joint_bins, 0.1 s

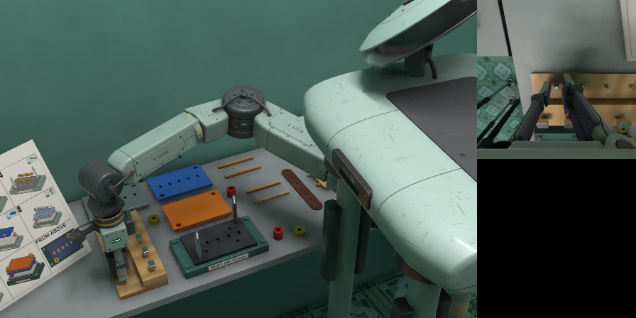R joints -29 102 -94 89 -78 86 20, 387 538 823, 0 0 -100, 99 12 0, 20. Torso joints 594. Base. Camera -632 519 1774, 80 -21 -57, -29 -96 -5

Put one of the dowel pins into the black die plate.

128 127 127 128 127 127 128 42 128 128 128 128
